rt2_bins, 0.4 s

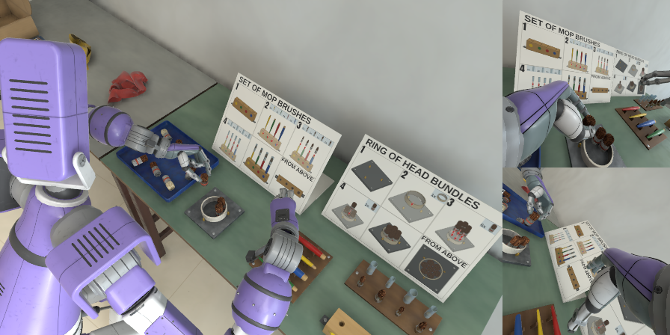R 497 -314 171, 46 10 -88, 59 71 39, 96, tips 15 -12 123, 21 106 124, 4 106 125, -13 107 122. L 461 -19 126, -8 -79 -61, -99 11 -2, 10, tips 15 -28 124, 15 -62 126, 7 -45 63, -10 -43 55. Base. Camera 37 -623 1062, 46 43 -78, 69 -72 0

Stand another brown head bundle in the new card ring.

0 128 128 128 128 128 128 0 128 128 128 128 128 128 128 128 128 128 128 128 124 102 125 90 137 124 255 128 128 128 128 128 128 128 128 128 128 128 128 128 128 128
